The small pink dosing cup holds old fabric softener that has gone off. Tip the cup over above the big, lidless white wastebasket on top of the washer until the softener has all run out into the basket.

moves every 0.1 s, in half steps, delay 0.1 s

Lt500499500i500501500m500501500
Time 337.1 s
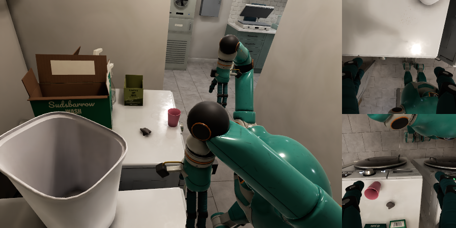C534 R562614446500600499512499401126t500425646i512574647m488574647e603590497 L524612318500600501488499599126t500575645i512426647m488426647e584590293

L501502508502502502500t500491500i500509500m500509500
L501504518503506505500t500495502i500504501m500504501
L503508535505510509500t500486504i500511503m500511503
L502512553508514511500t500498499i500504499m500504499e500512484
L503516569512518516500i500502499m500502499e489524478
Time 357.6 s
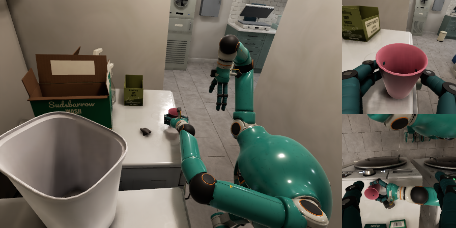C534 R562613446500600499512499401126t500425646i512574647m488574647e603590497 L521665476479534592597500523056t500539645i512466646m488466646e542641348

hold
hold
hold
Lt500491499i500507499m500508499
L500500498t500497500i500502500m500502500
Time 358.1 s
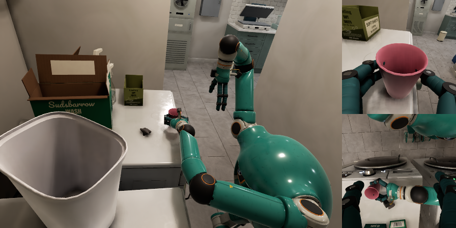C534 R562614446500600499512499401126t500425646i512574647m488574647e603590497 L521665476479534592597500523056t500539645i512466646m488466646e542641348

Lt500501500i500499500m500499500
L500500498t500502500i500498500m500498500
L501500496t500503500i500497500m500497500
L501498494t500504500i500495500m500495500
L504494488t500512500i500486500m500486500
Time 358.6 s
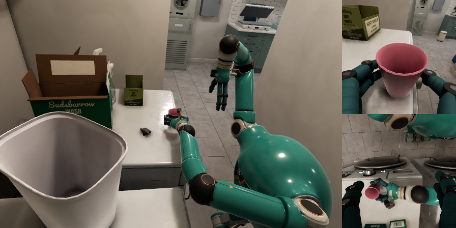C534 R562614446500600499512499401126t500425646i512574647m488574647e603590497 L521666475479534591597500523061t500542645i512464646m488463647e542641348

L505490481t500518500i500479500m500479500
L507484467t500518500i500478500m500478500
L511478453t500512500
L513468439
L514460433e503470430
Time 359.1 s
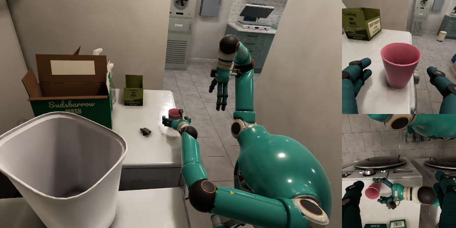C534 R562614446500600499512499401126t500425646i512574647m488574647e603590497 L523662468479534591597500523107t500563646i512439647m488439647e541640340

L517450432e509458431
L516448436i500499500e514452437
L514452448e518452448
L510460459
L506470473
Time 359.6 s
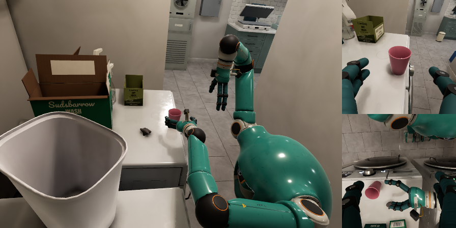C534 R562613446500600499512499401126t500425646i512574647m488574647e603590497 L527650450478534591597500523111t500565645i512437647m488437647e543630323

L505482483
L503488492
hold
L500500500
hold
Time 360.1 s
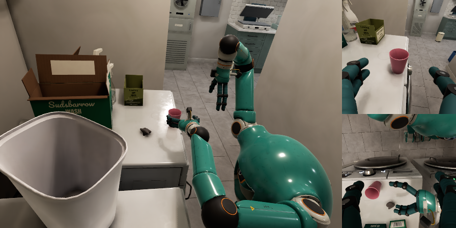C534 R562614446500600499512499401126t500425646i512574647m488574647e603590497 L528644446479534592597500523112t500565645i512436647m488437647e546626318

hold
hold
hold
hold
hold
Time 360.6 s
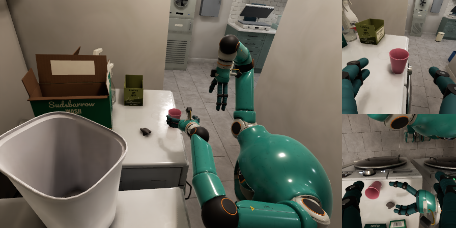C534 R562614446500600499512499401126t500425646i512574647m488574647e603590497 L528644446479534592597500523112t500565645i512436647m488437647e546626318

hold
hold
hold
hold
hold
